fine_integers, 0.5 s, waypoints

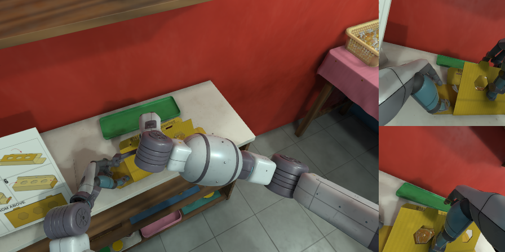R 860 114 92, 25 -8 -96, 88 -39 26, 88, tips 20 -18 150, 21 127 154, 8 55 93. L 831 265 20, 11 -71 -70, -99 -14 0, 29, tips 22 -24 153, 21 -93 155, 9 -54 93. Base. Camera 397 222 782, 51 -29 -81, -51 -86 -1
86011,11400,9220,24481,15992,2443,8841,2015,-1773,15039,2140,12690,15360,815,5526,9296,83110,26469,2031,18916,-16387,8027,2871,2231,-2443,15327,2149,-9276,15489,879,-5434,9262,0,0,0

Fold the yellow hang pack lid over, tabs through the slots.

88713,10029,6966,26951,14650,-428,6843,2317,148,15598,2136,12964,15256,907,5324,9396,83137,26452,301,18971,-16453,7776,3043,625,-2129,15145,1950,-8965,15391,875,-5460,9331,3,-3,-3
